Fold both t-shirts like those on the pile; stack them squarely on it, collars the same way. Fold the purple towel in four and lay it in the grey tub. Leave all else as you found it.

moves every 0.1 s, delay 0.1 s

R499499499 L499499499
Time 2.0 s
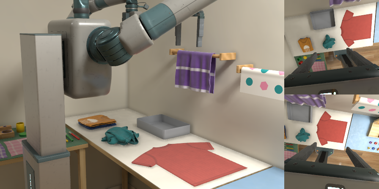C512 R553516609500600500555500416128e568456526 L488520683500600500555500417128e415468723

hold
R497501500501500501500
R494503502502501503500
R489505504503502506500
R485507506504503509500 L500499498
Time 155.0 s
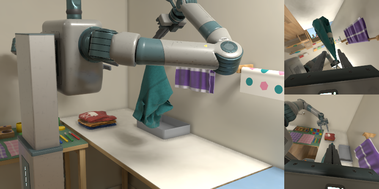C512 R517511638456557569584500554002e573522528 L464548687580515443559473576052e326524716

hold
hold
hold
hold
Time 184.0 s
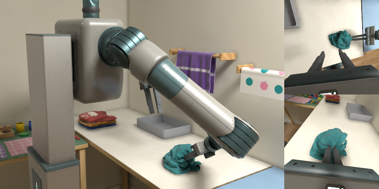C512 R554644596458562566584500554008e569575472 L520601633521596483552474419061e455512709

R502477495497499498500
R502477494497500498500e511482497
R502476495497500498500
R502476495497500498500
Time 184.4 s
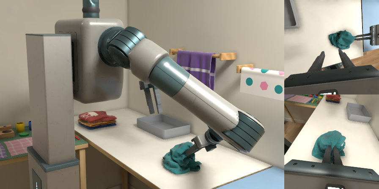C512 R555637594459566563584500555008e572570470 L520601633521596483552474419061e455512709

R502476495496499498500
R502477495497499498500
R501480497497499498500
R501485497498500498500
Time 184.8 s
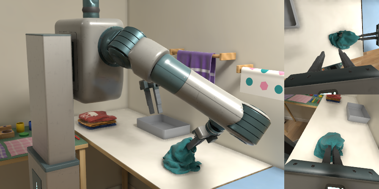C512 R556629593460569560583500555008e576564469 L520601633521596483552474419061e455512709

R500491498
hold
hold
hold
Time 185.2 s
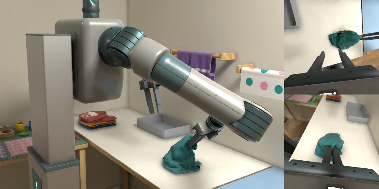C512 R556626592461571559584500555008e577562469 L520601633521596483552474419061e455512709

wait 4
R498492501 L497500502499499499500
R498484502 L495501505497497499500
R498474503 L492502510494493499500
R498468504499500499500 L490503513492491498500
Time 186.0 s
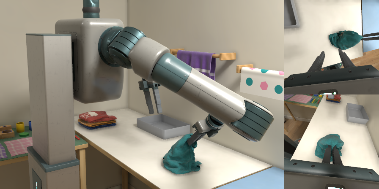C512 R556623593461571559584500555008e577561469 L519601634522596481554472420061e453513710

R498463504 L489503515491489498500
R498461504 L489504515490489498500
R498461504499500500500 L490504515490489498500
R498462504 L490504514490489498500
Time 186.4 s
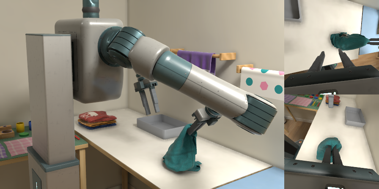C512 R556611594462572559584499555008e580557469 L515603640527593474563463431061e440516713

R498462504499500500500 L490504513489489498500e462506502
R498462505499499499500e511483510 L490503513489488498500e462504501
R498462504e511482511 L491503513489488498500
R498461505499500499500 L491503512489487498500
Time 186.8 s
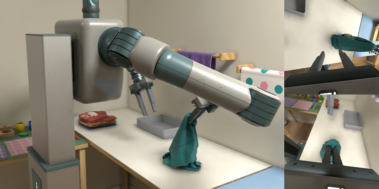C512 R556598596463573557584500555008e583552471 L512604645533588466570453446061e426519714

R497462504499500500500 L492504510488487498500
R497462504499500500500 L493503508488487498500
R498464504499500500500 L494503507488487500500
R498466504 L496503506487487502500
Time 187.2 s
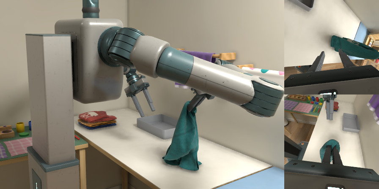C512 R555585597463574556584500555008e586546475 L510606648541582460576445465061e413521713

R498468504 L496503504486487504500
R498470504 L496502504486488505500
R498470503 L496502503487488506500
R499470503 L496502503487488506500
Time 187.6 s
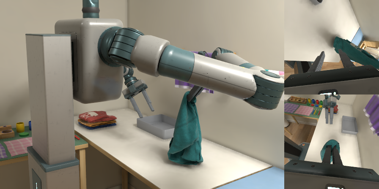C512 R555574599463574556584500555008e589541478 L509607650543577453583445486061e407523712

R498470503499500500500 L496502503487488506500
R498471503 L496502503486488505500
R498471504 L496502503486488505500
R498472503500499499500e506482509 L496502503486488505500
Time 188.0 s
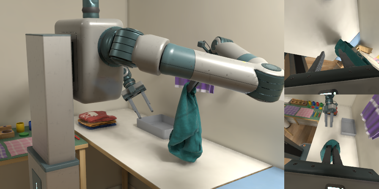C512 R554564600463575555584501555008e591536482 L507608652545572448587451507061e404524712

R498473503e505484511 L496502502487488505500
R498473502e505483509 L496502502487488505500
R498474503500500500500e504488512 L496502501487488505500
R498474503e504487511 L496501502486488506500
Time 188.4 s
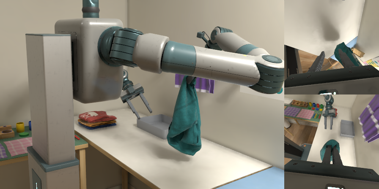C512 R554554602464575555583500555008e593530485 L506609653549566443587459528061e400526711

R498475503 L496501501486488506500
R499476502500500500500 L496502501486488506500
R499476502 L497501500487487505500
R499477502499500500500 L497501500487487505500
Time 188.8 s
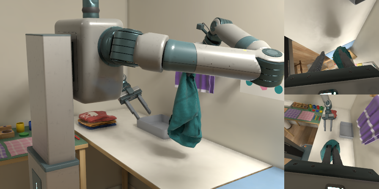C512 R554546603464575555583500555008e594526488 L505610654553560440584472546061e397528710

R498478502 L497501499487488505500
R498479502 L497501499486488505500
R498479503 L497501499486488505500
R499481502 L497501499487488505500
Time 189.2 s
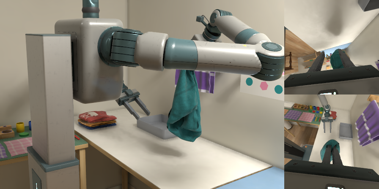C512 R553539604464576554583501555008e595521491 L504611654558554439577486562061e394530709

R499484501500500499500 L498500499489490505500
R499488500 L498500498492492504500
R499492500 L499499498495495502500
hold
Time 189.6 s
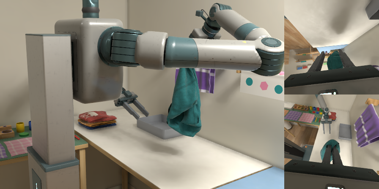C512 R553534605464576554584500555008e596518494 L503611654563549440570499572061e391531708

L500499499
hold
hold
hold
hold
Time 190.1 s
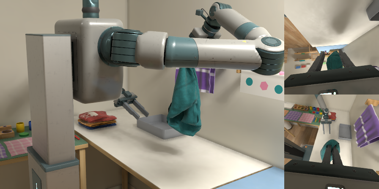C512 R553533606464576554584500555008e596517495 L503611654563549440569500573061e390532707

R499500497
hold
hold
hold
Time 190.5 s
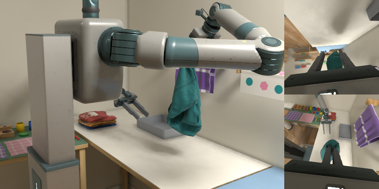C512 R553533605464576554584500555008e596517494 L503611654563549440569500572061e390532707

hold
hold
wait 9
L504495498500502500500
L510491498500503500500
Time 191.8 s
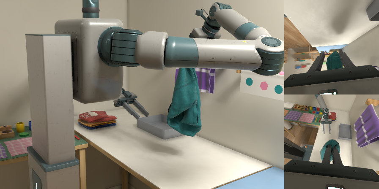C512 R553533605464576554584500555008e596517494 L503611654563549440569500572061e390532707

R500499498 L518486497500505500500
R500499498 L524482497500506500500
L527480497500507500500
L529479497500508500500
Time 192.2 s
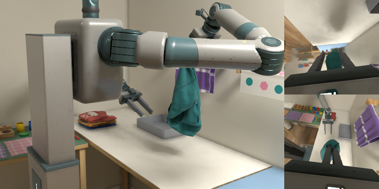C512 R553533605465576554584500555008e596517494 L510606653560548436573500568061e396531709

L528479496501508500500
L528479496501508500500
L528479496501507500500
L528479497500507500500
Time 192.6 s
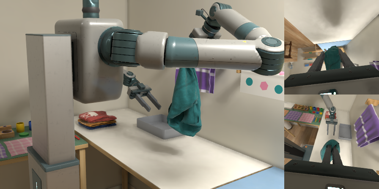C512 R553533605465576554584500555008e596517494 L520599652553549431580500561061e406531711

L524482497500506500500
L518486498500505500500
L510491498e515495502
hold
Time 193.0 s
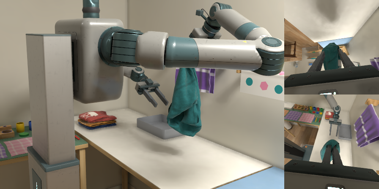C512 R553533605464576554584500555008e596517494 L528594652548549427584500555061e416530713

hold
hold
hold
L504500499500502500500
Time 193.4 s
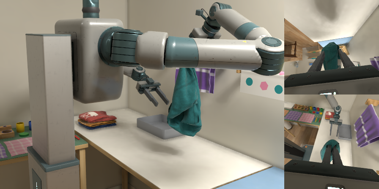C512 R553533605465576554583500555008e596517494 L528593652548549427584500555061e418529713

L509501499499505500500
L516501498498508499500
L520502497497511499500
L522503496497512499500e542519495
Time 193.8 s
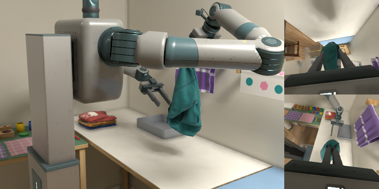C512 R553533605465576554584500555008e596517494 L532594652543547423587500549061e422530713

L523503495497513499500e545523492
L522504492497514498500e547525489
L521504489497515498500e549524487
L519505486497515498500e548527484
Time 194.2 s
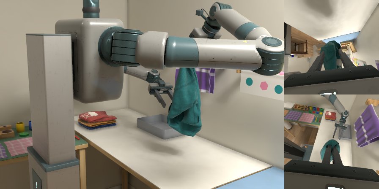C512 R553533605465576554584500555008e596517494 L540595650530543415594501534061e437537710

L517506483497514499500e545527482
L514508480498510499500
L511509477
L508510476
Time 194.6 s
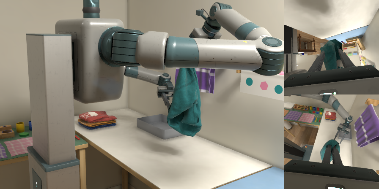C512 R553533605464576554584500555008e596517494 L546598644517540410598500519061e452546705

L505509475
L503510475
L501510476
L499509478
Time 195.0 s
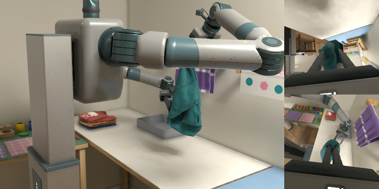C512 R553533605464576554583500555008e596517494 L548602636517540410598500518061e455549703

L499506483
L498503490
hold
hold
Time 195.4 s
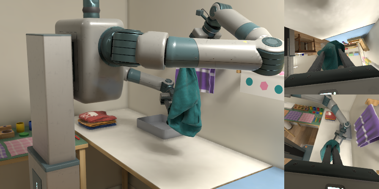C512 R553533605464576554584500555008e596517494 L548604630517540410598500518061e456551702

hold
hold
hold
hold
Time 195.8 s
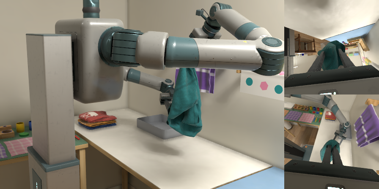C512 R553533605464576554584500555008e596517494 L548604630517540410598500519061e456552702

hold
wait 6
L498499500500500500496
L498500499
L498500499500500500484
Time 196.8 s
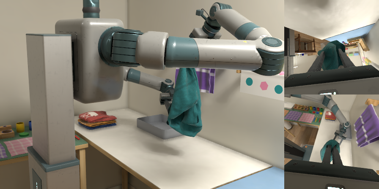C512 R553533605464576554584500555008e596517494 L548604630517540410598500519059e456552702

L498500498
L498500497500500500488
L498501497
L498501497500500500490
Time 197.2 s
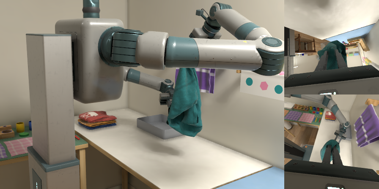C512 R553533605464576554584500555008e596517494 L548604630517540410598500519032e455552702

L498501497500500500490
L498501497500500500490
L497501497500500500490
L497500497500500500494
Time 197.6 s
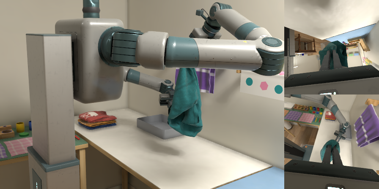C512 R553533605464576554584500555008e596517494 L547605629517540410598500519012e455552701

L498500497500500500494
hold
L499500498
hold
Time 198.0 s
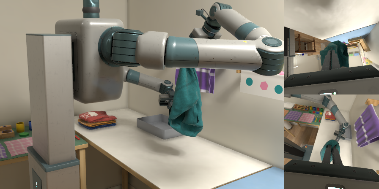C512 R553533605464576554584500555008e596517494 L547605629517540410598500519005e455553701

hold
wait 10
R500500498 L496495503501499499500
R501501496 L493491508503499499500
R502502493 L488485514505499498500
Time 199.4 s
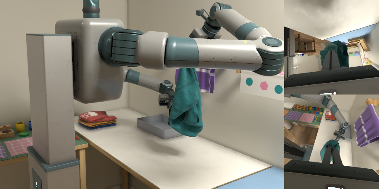C512 R553534605464576554584500555008e596517494 L546605629518540410598500519005e455552702

R503503491501500500500 L485481517506499497500e482478513
R504505491 L483478519507499497500
R504507491501500501500 L483476519507498497500
R505508491 L483475518507499497500
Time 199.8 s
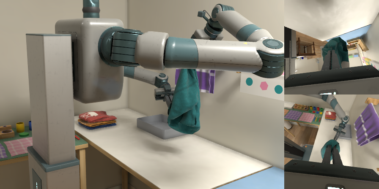C512 R555535602464576554583500555008e595519490 L542599635520546414598495520005e448546706

R505509491 L483475518507498497500
R504510492 L484473517508499497500
R503511492501500500500 L484473515508499497500
R503512493 L485471513508499497500
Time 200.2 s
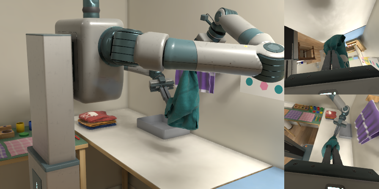C512 R557539599464575555584500555008e594521486 L536590642524553419597490522005e439537710

R503513493 L486471512508498497500
R503515493500500501500 L487470510508498497500
R503515494501500501500 L488469508508499496500
R502517494 L488468506509501495500e485474504
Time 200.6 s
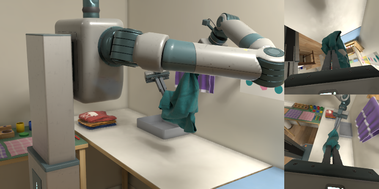C512 R558544597463575555583500555008e593524482 L532580646528560425596484523005e431529713

R501518495 L489467504510502494500e488475503
R500520494501500500500 L489466503510503494500
R500521495502500501500 L489467502510504494500
R499522495e495510487 L489467501510504494500
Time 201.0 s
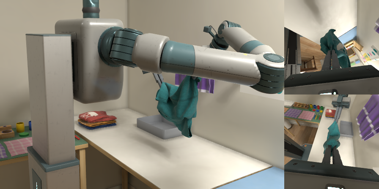C512 R559550596463574556584500555008e592528479 L528569648531567432595475518005e425520714

R499524495e495510488 L489467500510505494500
R498525495501501501500 L490466499509504494500
R498525495 L490466499509504494500
R497526495502500501500 L491467498510504494500
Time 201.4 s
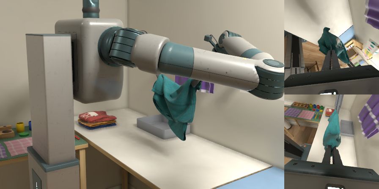C512 R558559594462572558584500555008e590532474 L525557648533572439593466510005e421513714

R497526496 L492466498510505494500
R497526496502500501500 L494466497510507494500
R496525497502500501500 L496466496509509493500
R496525499502500501500 L498467493508511493500
